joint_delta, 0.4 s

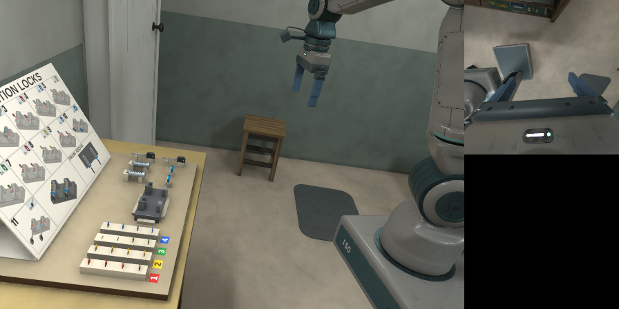R joints 24 11 -50 106 9 67 -77, 213 -391 1115, 0 0 -100, 0 -100 0, 110. Torso joints 519. Base. Camera 621 464 1390, -23 -85 -47, -97 19 14

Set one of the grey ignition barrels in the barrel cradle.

R501498499501500500498500 B551500500
